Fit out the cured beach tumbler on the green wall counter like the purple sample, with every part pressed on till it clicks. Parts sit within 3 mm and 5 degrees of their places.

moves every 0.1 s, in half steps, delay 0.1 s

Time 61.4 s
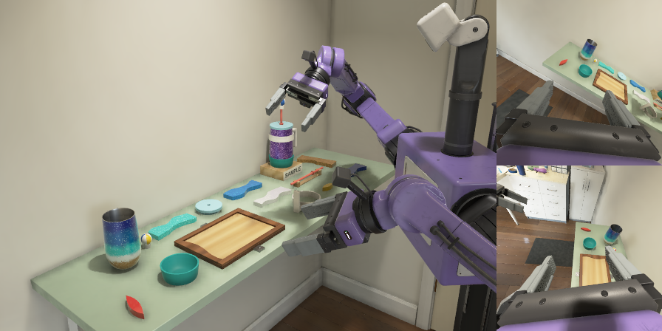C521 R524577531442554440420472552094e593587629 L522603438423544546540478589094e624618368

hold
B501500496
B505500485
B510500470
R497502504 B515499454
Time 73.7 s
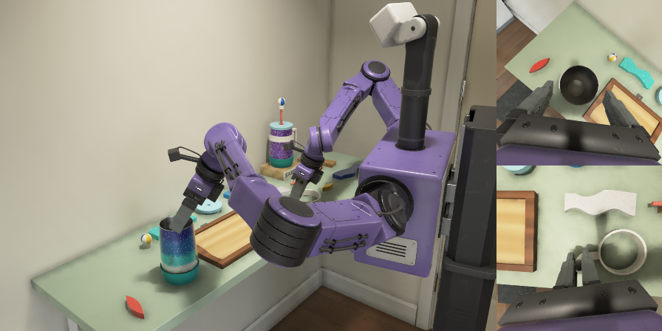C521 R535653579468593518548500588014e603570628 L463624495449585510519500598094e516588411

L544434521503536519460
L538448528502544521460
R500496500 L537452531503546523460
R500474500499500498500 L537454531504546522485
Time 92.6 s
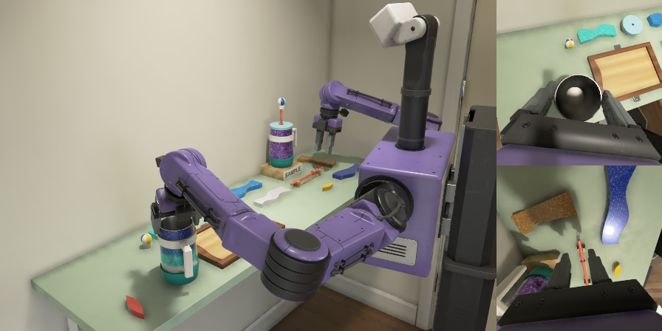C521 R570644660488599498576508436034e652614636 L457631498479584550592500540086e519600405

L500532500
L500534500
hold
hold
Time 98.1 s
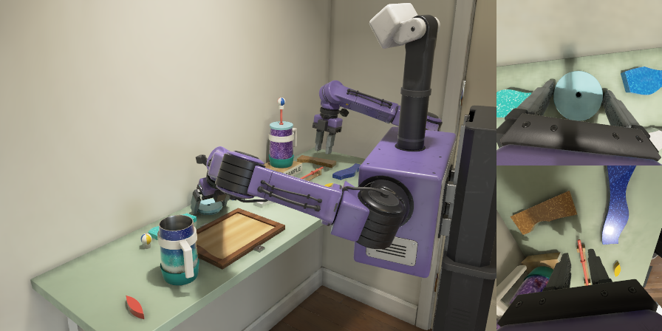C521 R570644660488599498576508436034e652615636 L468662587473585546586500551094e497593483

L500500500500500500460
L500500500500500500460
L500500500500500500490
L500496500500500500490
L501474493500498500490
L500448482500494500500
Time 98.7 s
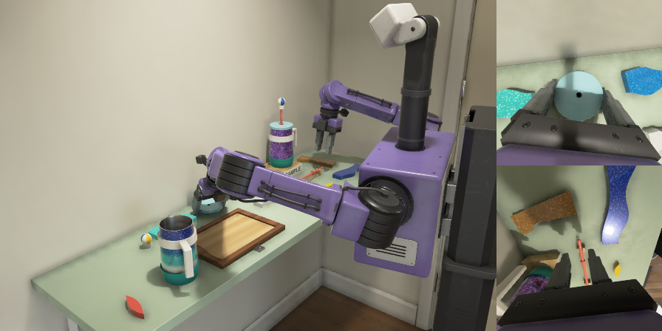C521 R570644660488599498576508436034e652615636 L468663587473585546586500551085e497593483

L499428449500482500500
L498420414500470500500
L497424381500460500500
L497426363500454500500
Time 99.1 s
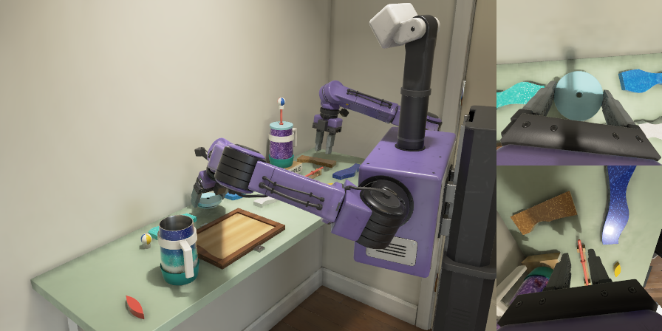C521 R570644660488599497576508436034e652615636 L468653582470585544582500557085e497587477

L498432356499450498500
L499432353497448499500
L501434352497448499500
L500434351497448499500
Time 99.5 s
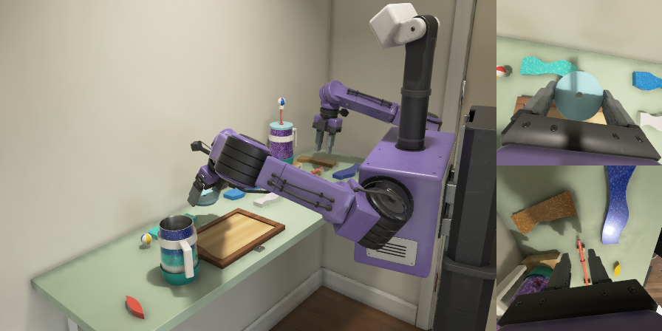C521 R570644660488599497576508436034e652615636 L467642560460584535565499576085e500577460

L500434351499448498500
L500434351499448498500
L501434352499448498500
L501436357497450499500
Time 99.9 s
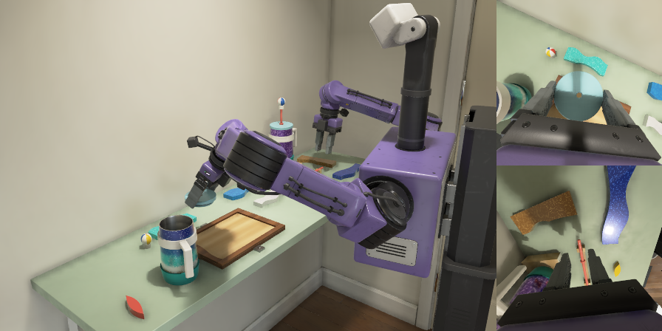C521 R570644660488599497576508436034e652615636 L467631537452584523542499591085e506571442

L502446377497458499500
L502458401497466499500
L502474437497478499500
hold
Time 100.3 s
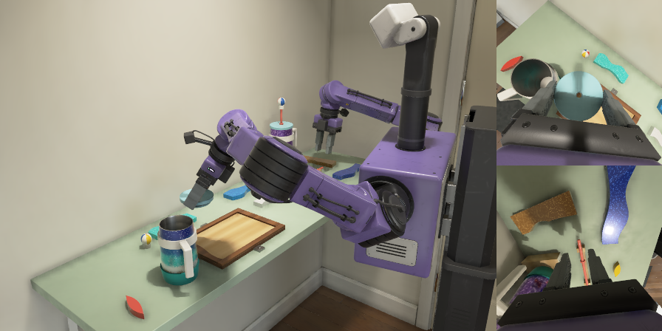C521 R570644659488599497576508436034e652615636 L467622517448585511520499598085e513570429

hold
hold
L499500498500498500500
hold
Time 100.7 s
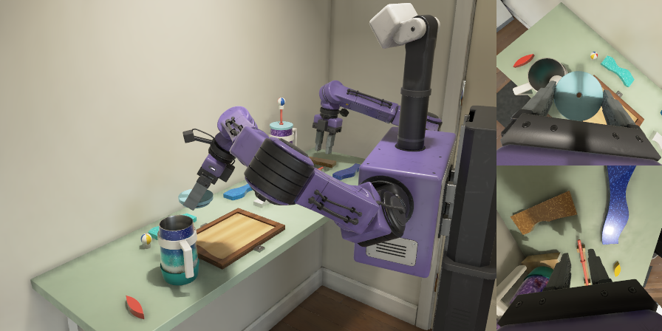C521 R570644660488599498576508436034e652615636 L467621513448585507515500599085e514569427

hold
hold
L488500481
L476500461
L464500440
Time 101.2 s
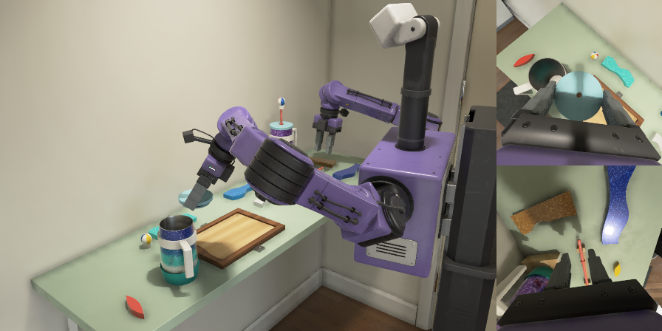C521 R570644660488599498576508436034e652615636 L467621512448585507514500599085e514570427

L458502429
L457506427
L461510435
L472516452
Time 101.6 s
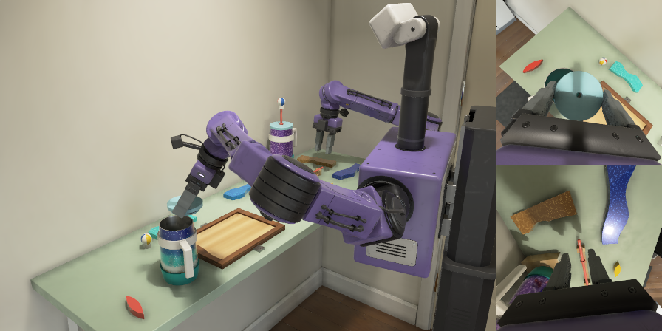C521 R570644660488599498576508436034e652615636 L460621502448585508514500599085e516575419

L480522469e498534479
L490528485
L497532495
L499532498
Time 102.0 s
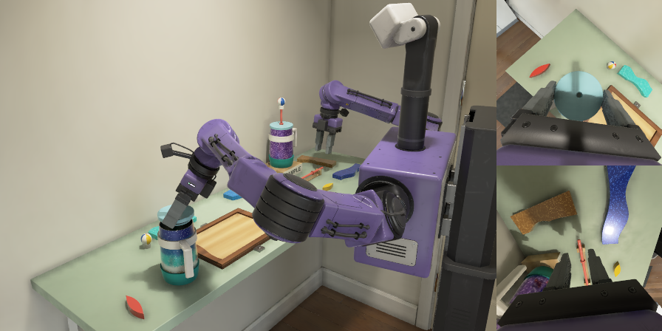C521 R570644660488599498576508436034e652615636 L457624496448585507514500599085e517581414

L502530499
L500530500
L500528500
L500528500
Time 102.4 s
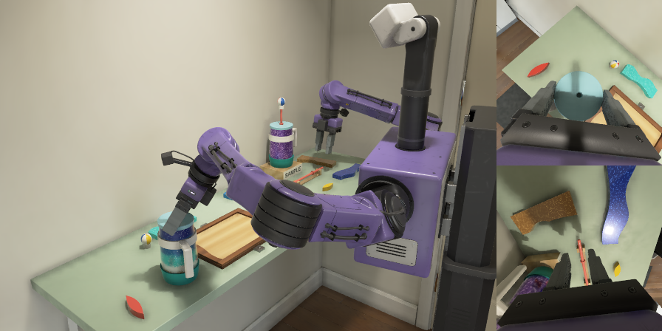C521 R570644660488599498576508436034e652615636 L456628496447584507514500599085e516582414

L499528498500500496500
hold
hold
hold
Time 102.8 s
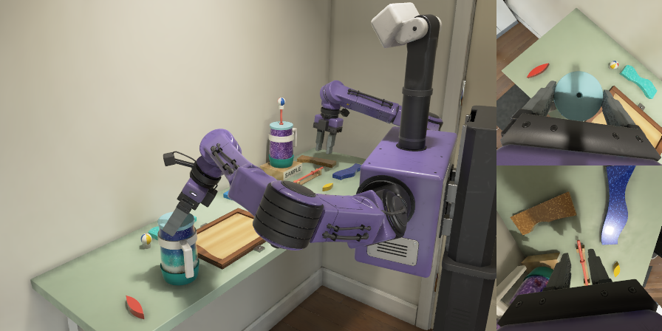C521 R570644660487599498576508436034e652615636 L457628496445583508514500599085e516583413

L499514498
L499502498
L499500498
L499500498500500496510
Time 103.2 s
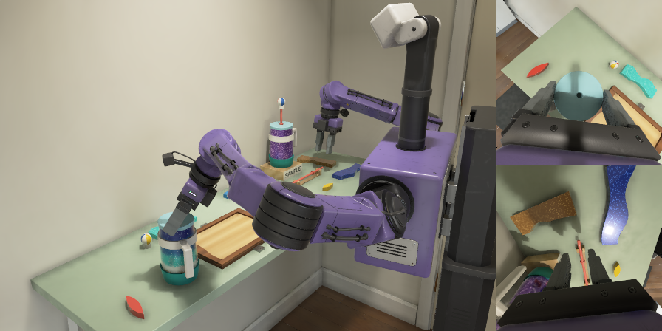C521 R570644660488599498576508436034e652615636 L457628496447584508514500599085e516583413

hold
hold
hold
hold
hold
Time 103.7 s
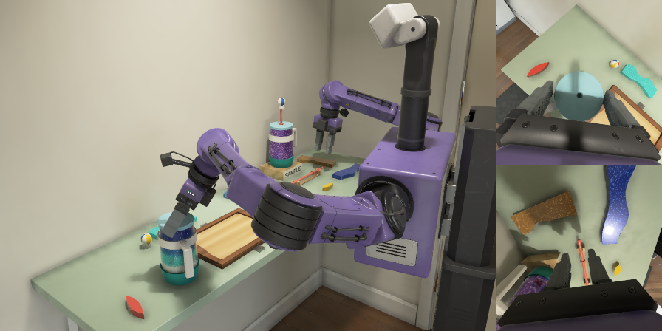C521 R570644660488599498576508436034e652615636 L456628496448585508514499599094e516583413

L503496501
L513478498
L522452500498500501500
L525424505496500502500e504478509
L516406519494498501500e498460528
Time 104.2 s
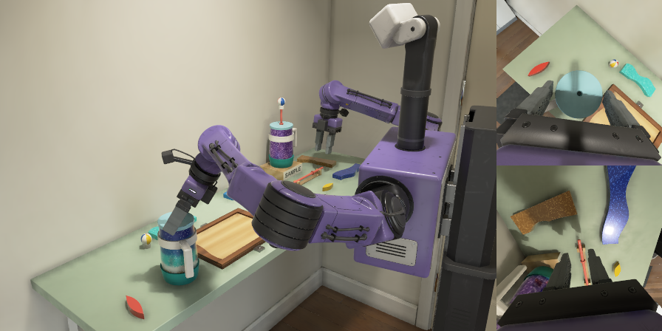C521 R569644660488599498576508436034e652615636 L458626496448585508514499599094e517582413

L485404543489498501500
L454414570486498503500
L432446594486496503500
L427484605488492504462
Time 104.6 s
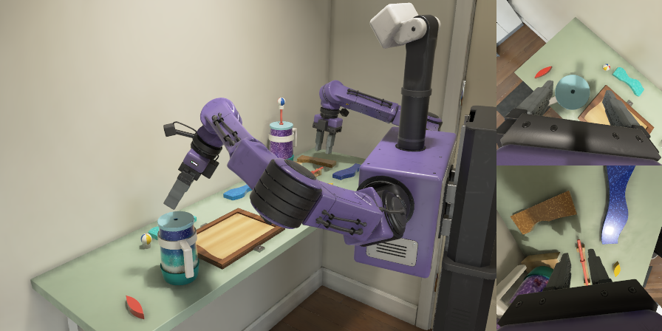C521 R570644659488599498576508436034e652615636 L457611500447585503513504599094e516574421

L438540600496490502500
L451586587504488503500
L463618574508488503500
L469632564510486502500
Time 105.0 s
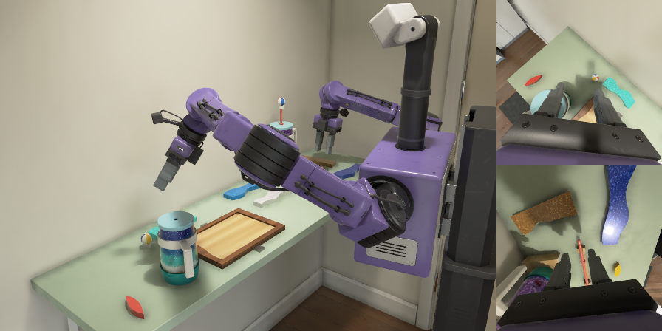C521 R570644660488599498576508436034e652615636 L447613516447584497508509599056e509568440

L475636562512486501500
L477634558512488501500
L481618552512490501500
L485594538510492502500
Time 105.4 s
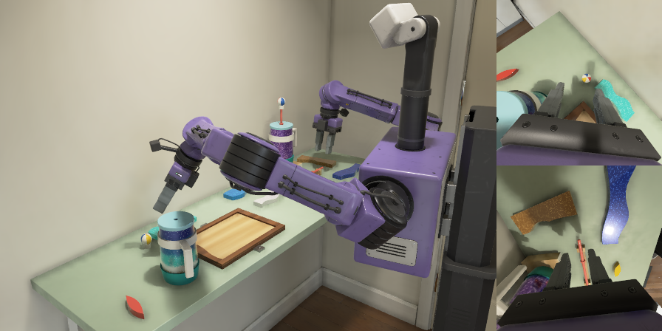C521 R570644660488599498576508436034e652615636 L443633526447584497501504600056e502575450

L492560524507494501500
hold
L497512504
hold
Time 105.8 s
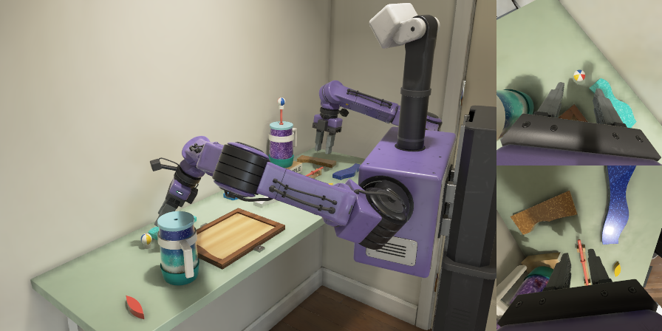C521 R570644660488599498576508436034e652615636 L441645532446584498497500600056e498580456

hold
hold
hold
R501520502500502500500 L483514497
R502540504 L467530496
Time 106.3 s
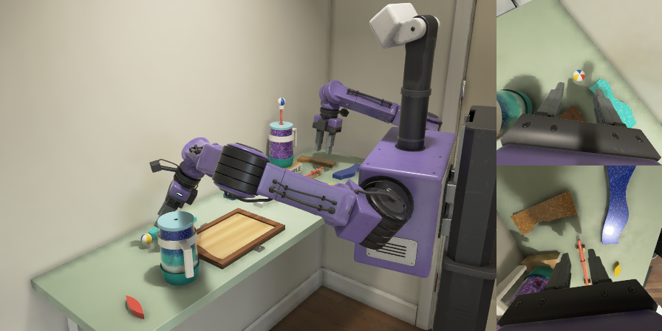C521 R570644660488599498576508436034e652615636 L441646532446584498497500600056e498580456

R500560504 L453548494499502498500
R497568504499502498500 L449556496
R494568501 L454560496
R495564498 L459558498
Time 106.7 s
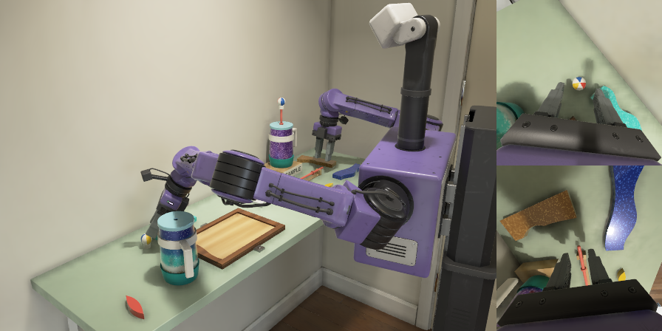C521 R569653660488599497576507435034e653617635 L434653531447585498497500600056e497584457

R495552498 L468548498
R497540499 L477536498
R497522499 L486522498
hold
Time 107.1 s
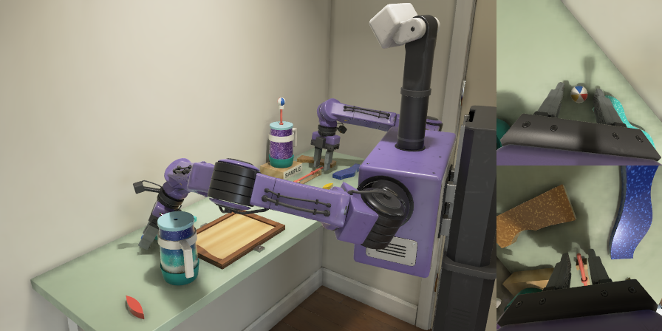C521 R569661660489599497575507435034e654618635 L429660531447585498497500600056e495589460

hold
hold
R500500500501500502466 L500500500500500500460
L500500500500500500460
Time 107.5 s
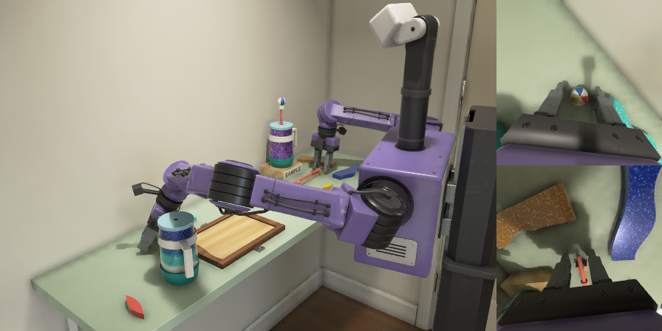C521 R569662660488599497575507435034e654618635 L428661531447585499498500600056e494590460

L500500500500500500460
R500500500 L500500500500500500490
R500496500 L500496500500500500490
R500474500 L504472498500500500490
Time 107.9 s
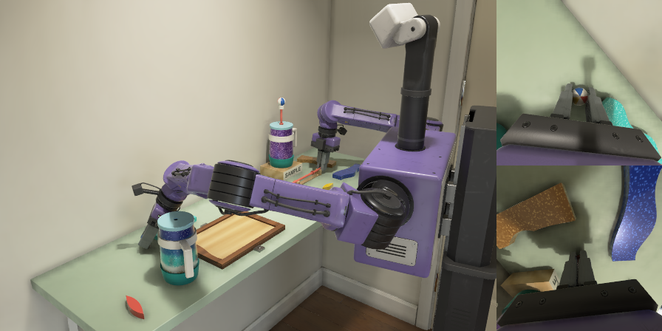C521 R569662660488599498575508435007e654619634 L428661531447585499498500600027e494590460

R499446498 L507444496
R493416490503496501500 L524414490500498500500
R482400478504488504500 L544394485500496500500
R463402456512478510500 L566386476500494500500
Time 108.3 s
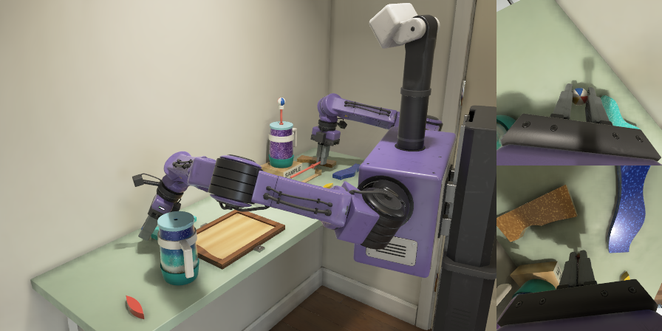C521 R568653659487599498576509435007e653617635 L430653530447585499497500600027e495587459

R446414435516468514500 L583384470500494500500
R434426421520462519500 L594386460499492498500
R431432414523460520500 L598390454499492498500
R428436413524458522500 L599396442499492498500
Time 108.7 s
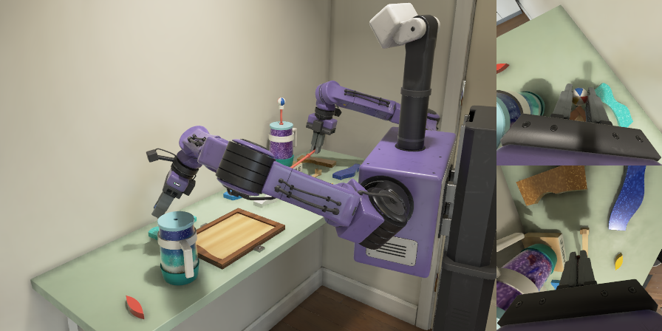C521 R560640650480598504584519450007e651611637 L442634525446584497494499600027e501577450

R428438413524458522500 L600404431
R427440411522456522500 L598416414497494499500
R426438409522456522500 L594426402497494499500
R426438409522456522500 L591438390499494498500
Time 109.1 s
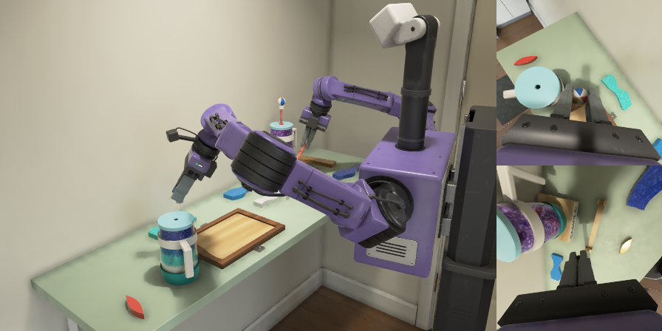C521 R548630637468594511590534473007e647603638 L457619514446584496491499600027e508570438

R426438409524458522500 L588446385499494498500e557524389
R426438409525458523500 L587452379499494498500e548554389
R425436408525458523500 L585454378e540576396
R425436408522456522500 L584456376499494498500e534592407
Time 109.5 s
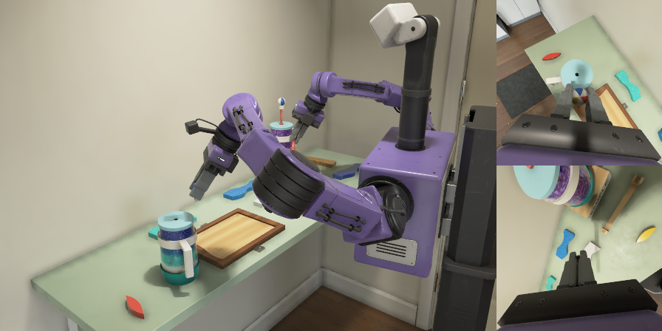C521 R537620622455588514589546499007e641592638 L471610496446584495489499599027e517572420

R425436408522456522500 L580456382499494498500e532594420
R425438408522456522500 L569464397e526586440
R425438408523456524500 L556472419497494499500e520564459
R424440406523456524500 L537484448
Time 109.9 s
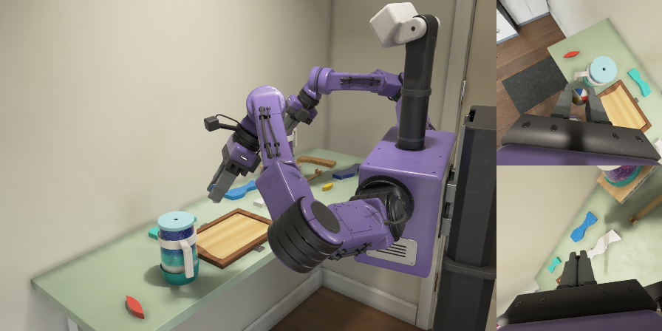C521 R525610608442580513580554526007e633582636 L483604478447584494487499599027e523587406

R426442405523458524500
R427446402523458524500 L508496489499498498500
R426446400524458526500 L501498497
R427448398524458526500e437466476
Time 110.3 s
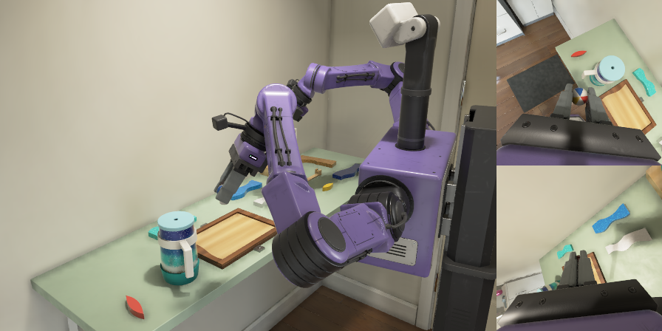C521 R514601593430571508565558550007e624573633 L486602474447584492485500599027e524592403

R429452397522458527500e435472476 L500500500
R431454396523458529500e434478475
R430458394521460530500e433478473
R431460391521460530500e432482471
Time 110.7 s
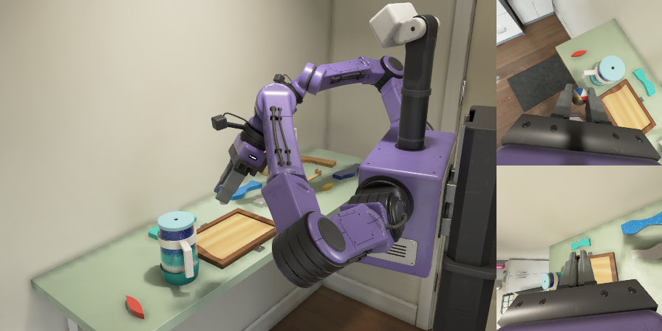C521 R502594577420561500544557570007e614567628 L486602474447585492485500599027e524592403

R433462391521460530500e429484470
R432466389520460532500e429490468
R433468388520460532500e428494467
R435470387520460532500e426498463
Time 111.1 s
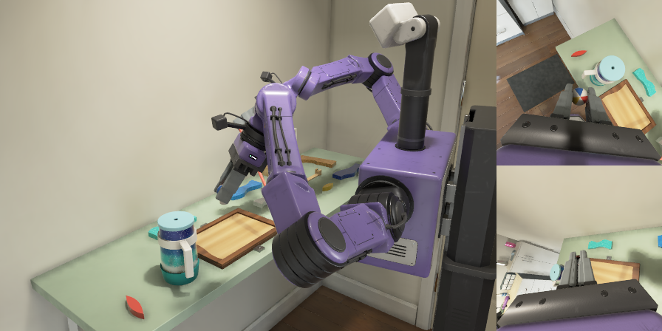C521 R492588560413548489519553583007e603564623 L486602474447585492485500599027e524592403

R435470387520460532500e425502461
R437472386519460533500e424506459
R437472386519462533500e423512458
R440474387519462533500e422516454
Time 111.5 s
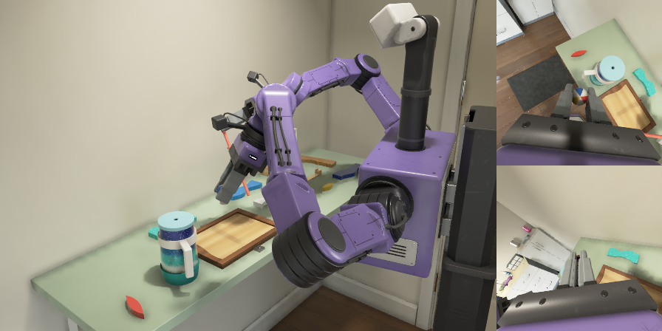C521 R482584542410536475493544590007e591563617 L486602474447585492485500599027e524592403

R440472387521462534500e424518450
R440474387521462534500e426520445
R440474387520460532500e428520440
R440474387519460533500e432520431
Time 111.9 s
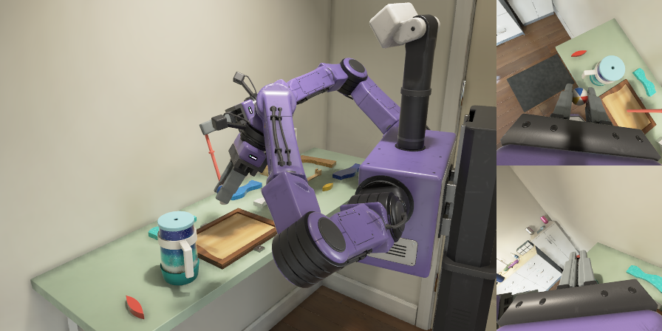C521 R472580524412524460468530590007e579565609 L486602474447585492485500599027e524592403

R440474387519460533500e439514421
R441476389519462533500e446506408
R444476391520464532500e457492394
R452478408518470527500e472486393
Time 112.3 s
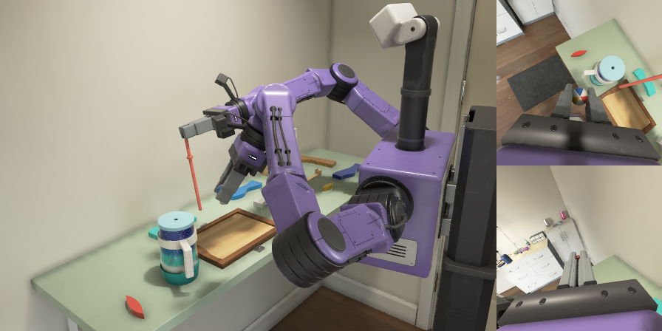C521 R462577506419515444446514583007e569567597 L486602474447585492485500599027e524592403

R462482427513476522500e484484405
R476484456508484516500e492490435
hold
hold
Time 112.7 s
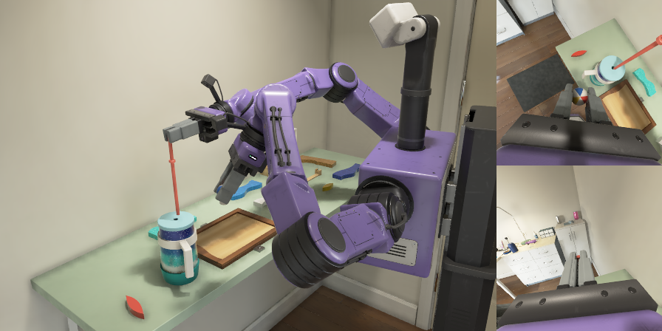C521 R457574495425511435434501575007e566564581 L486602473447585492485500599027e524592403

hold
hold
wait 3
R502502499
R502510499
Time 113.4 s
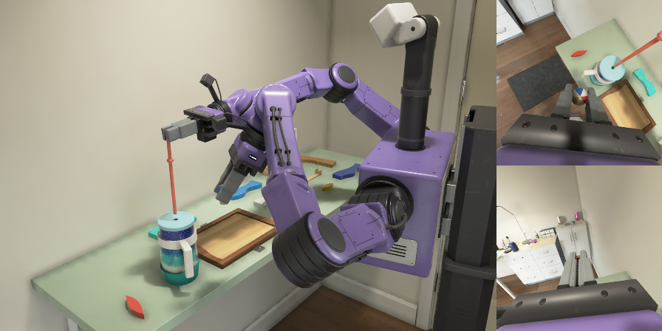C521 R456574495426510434434500575007e565564580 L486602474447585492485500599027e524592403

R502522499
R500536500
R500548500
R500564500
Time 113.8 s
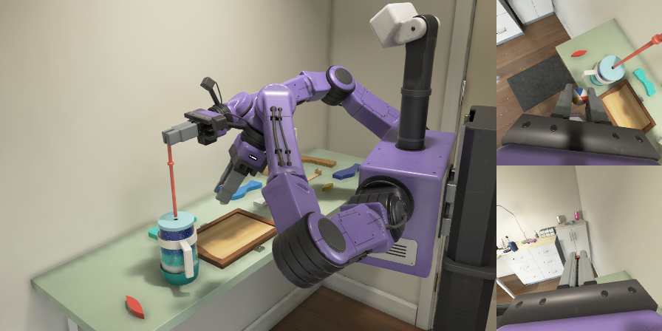C521 R457577494425510434434500575007e563568583 L486602473447585492485500599027e524592403

R501578502
R501586502
R501590502
R500592500
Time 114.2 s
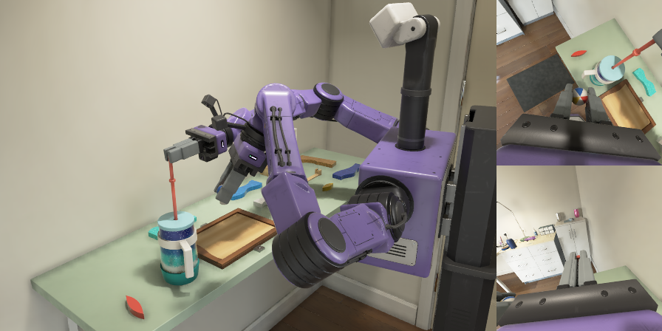C521 R457588494425511434434500575007e557582590 L486602474447585492485500599027e524592403

R502594499
R500588500
R500580500
R500562500
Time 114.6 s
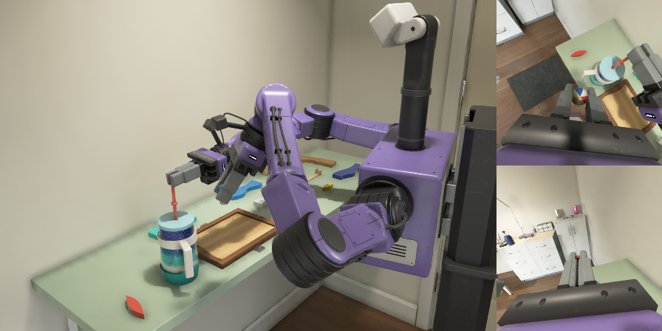C521 R457602494425510434434500575007e554598593 L486602474447585492485500599027e524592403

R500548500
R500536500
R500530500
R500530500
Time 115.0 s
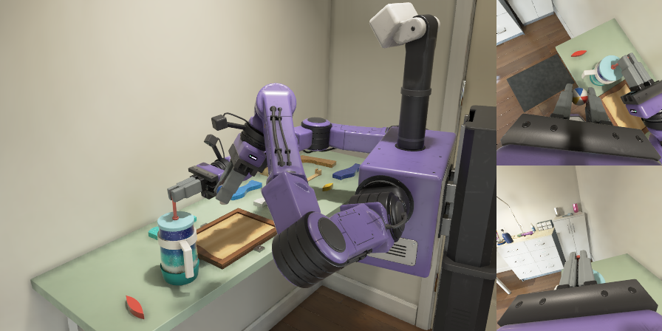C521 R457610495425509434434500575007e553607594 L487602474447585492485500599027e524592403

hold
hold
hold
hold
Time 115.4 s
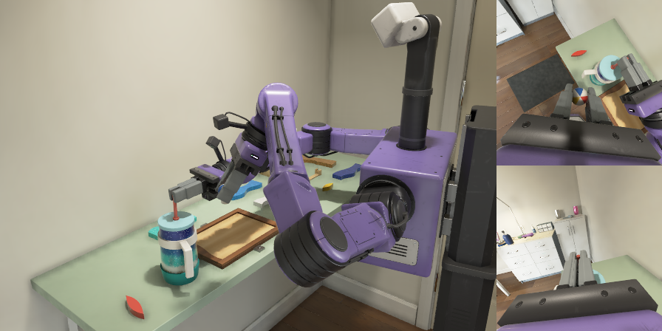C521 R457611495425507434434500575007e553610594 L487602474447584492485500599027e524592403

hold
R496514497
R496504497
R496502497
R499502498503500496527
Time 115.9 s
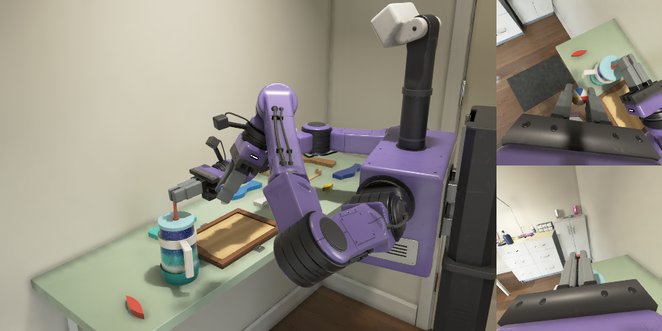C521 R457611495425508434434500575007e553609594 L487602474447585492485500599027e524592403

hold
hold
hold
hold
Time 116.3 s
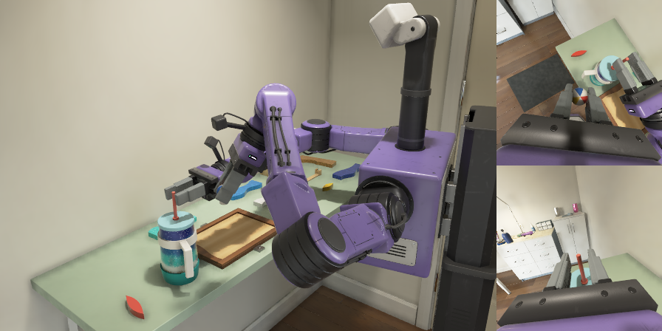C521 R457611494425510434434500575034e553607594 L486602474447585492485500599027e524592403

hold
R504498503 L497500504500502500500
R520494517 L487500513500506500500
R537488535 L469500528500510500500
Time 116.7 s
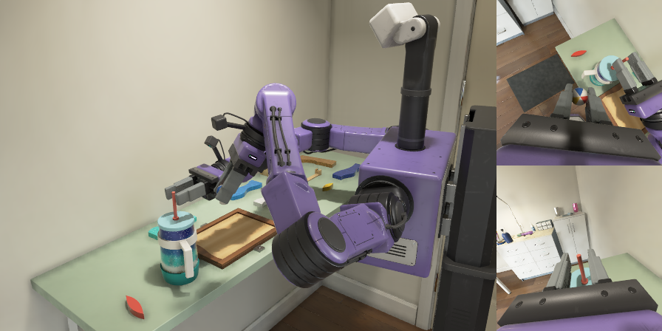C521 R457611495425510434434500575034e553607594 L486602474447585492485500599027e524592403

R559482556 L448498548498518501500e475480526
R571480576501502497500 L431498563498524501500
R573486598504508489500e561466601 L420498573500530500500
R568494616508514480500e570442597 L418498574503532501500
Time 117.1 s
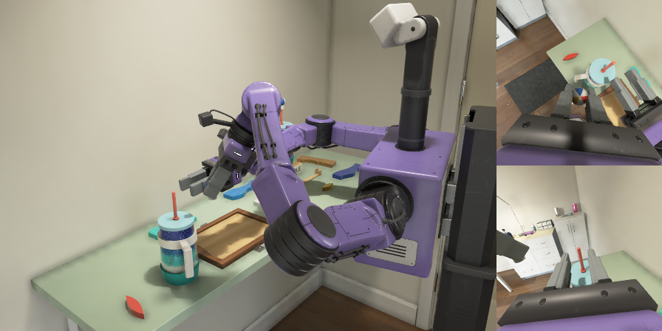C521 R466608503425510435434500576034e557606604 L478602481447585496494501600027e521589406

R564502629511522472500 L429498564503528501500
R560508640513526467500 L444498550503522501500
R558510645512528465500 L465498533
R557512648513530462500e606408561
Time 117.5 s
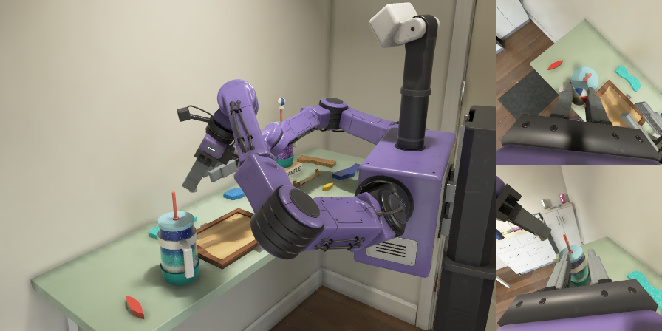C521 R476608523420524444444505583034e569597619 L467602491448585504509501600027e517585412

R558512650513530462500e608420552
R558512650513530462500e609436544 L498500501
R557512648513528462500e604454540
R557512643513528462500e596468533
